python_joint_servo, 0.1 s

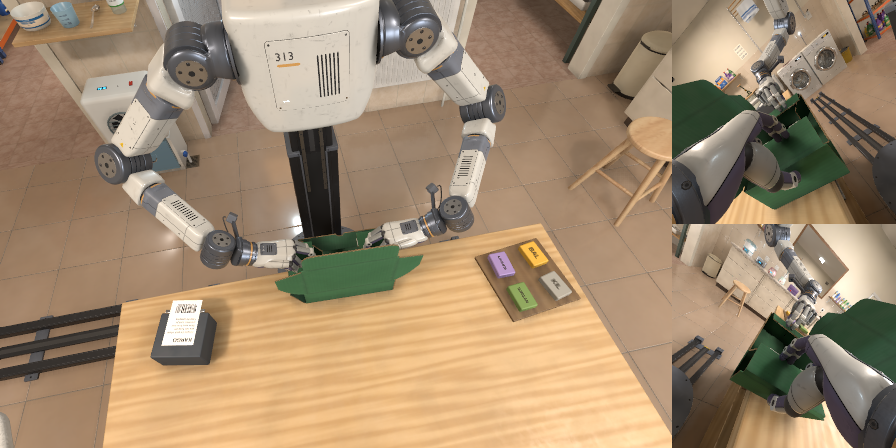R joints -4 48 -38 110 97 -45 -81, 298 -104 872, 2 39 -92, 4 92 39, 57, tips 15 13 124, 24 84 125, 6 86 124, -10 40 63, -21 40 57. L joints -5 44 -29 106 100 -58 -87, 308 122 881, -2 -42 -91, 4 90 -42, 55, tips 15 -12 125, 24 -80 125, 7 -83 125, -10 -41 66, -21 -39 60. Torso joints 846. Base. Camera 804 -64 1762, -56 8 -82, 19 98 -4
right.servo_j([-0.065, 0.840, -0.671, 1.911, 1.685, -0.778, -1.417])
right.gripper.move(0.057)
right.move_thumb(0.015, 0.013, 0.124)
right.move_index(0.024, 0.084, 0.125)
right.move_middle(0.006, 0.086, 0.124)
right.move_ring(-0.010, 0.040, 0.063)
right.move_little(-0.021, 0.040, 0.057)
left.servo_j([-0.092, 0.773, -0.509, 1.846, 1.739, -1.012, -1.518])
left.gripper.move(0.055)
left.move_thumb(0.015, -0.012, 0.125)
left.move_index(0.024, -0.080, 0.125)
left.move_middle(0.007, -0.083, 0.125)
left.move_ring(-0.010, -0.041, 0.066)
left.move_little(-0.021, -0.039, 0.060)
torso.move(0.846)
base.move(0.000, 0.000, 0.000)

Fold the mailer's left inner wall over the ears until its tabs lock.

right.servo_j([-0.058, 0.838, -0.686, 1.902, 1.653, -0.777, -1.395])
right.gripper.move(0.042)
right.move_thumb(0.015, 0.015, 0.124)
right.move_index(0.024, 0.080, 0.125)
right.move_middle(0.006, 0.081, 0.125)
right.move_ring(-0.010, 0.040, 0.061)
right.move_little(-0.021, 0.039, 0.055)
left.servo_j([-0.034, 0.799, -0.596, 1.918, 1.502, -0.978, -1.300])
left.gripper.move(0.049)
left.move_thumb(0.015, -0.013, 0.125)
left.move_index(0.024, -0.076, 0.125)
left.move_middle(0.007, -0.078, 0.125)
left.move_little(-0.021, -0.039, 0.059)
